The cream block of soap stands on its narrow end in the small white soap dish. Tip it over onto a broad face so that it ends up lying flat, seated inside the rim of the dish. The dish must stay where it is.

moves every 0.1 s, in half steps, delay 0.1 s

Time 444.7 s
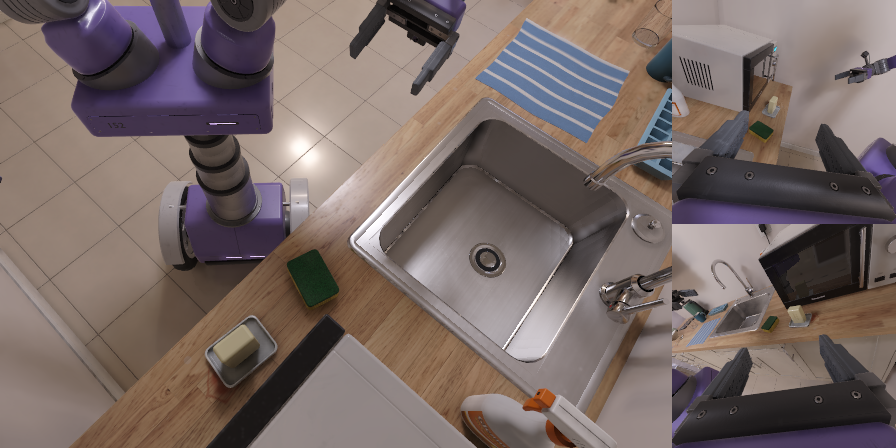C564 R396615305588540475462529412094e352543375 L524600358444529423418494557094e502534417

hold
L494502494501502496500
L487506484501506488500
L477510473502512479500
L468512465502516472500
L464516460499516468500
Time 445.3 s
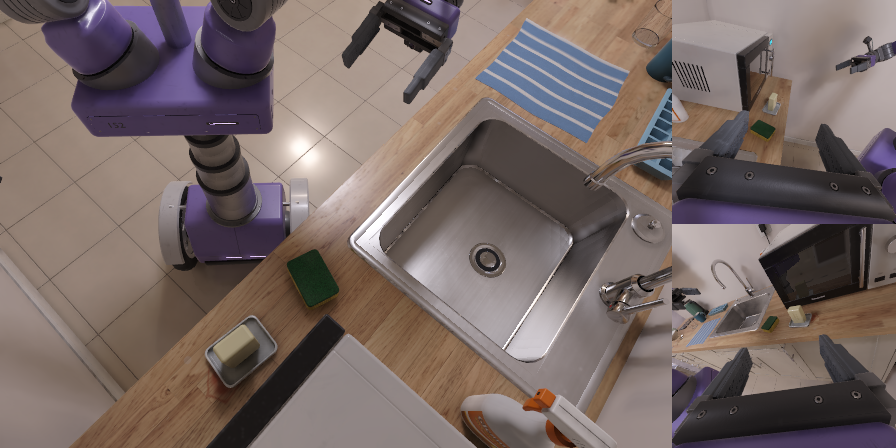C564 R396615305588540475462528412094e352543375 L520602353442538428423505564094e499533418

L463518458500516467500
L466518458500518467500
L466518458500518467500
L466518458502518468500
L466520461502516468500
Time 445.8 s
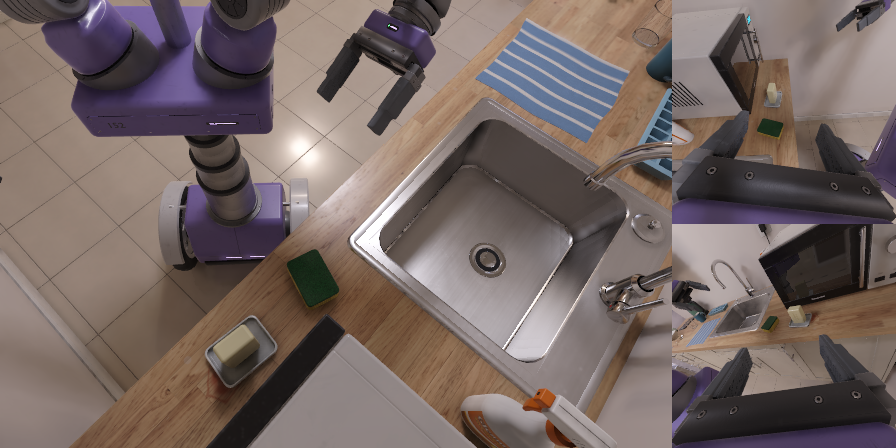C564 R396615305588540475462528412094e352543375 L511606342445554436437524574094e496532419

L467520459500516467500
L467520459500518467500
L467520459500518467500
L467522459501516469500
L469522460501516469500
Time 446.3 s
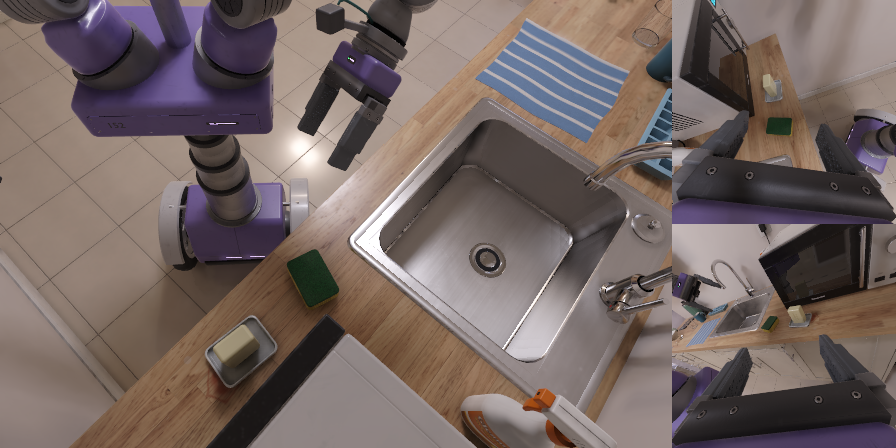C564 R396615305588540475462528412094e352543375 L502612331454570445460539583094e495532418

L469522460500518467500
L469522460500518467500
L469524460502518468500
L472524460502516468500
L472522460500516467500
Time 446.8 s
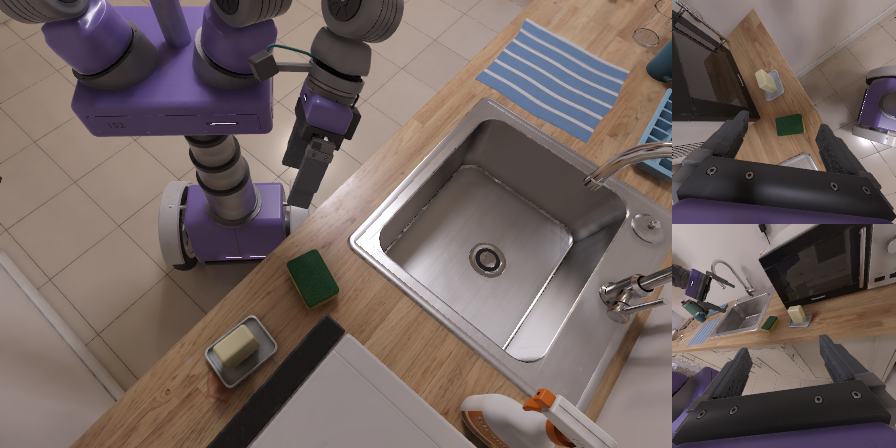C564 R396615305588540475462528412094e352543375 L493618320469582453488546588094e498533413

L470522458500518467500
L470524458500518467500
L473524458499518468500
L473524458499518468500
L473526461500516467500
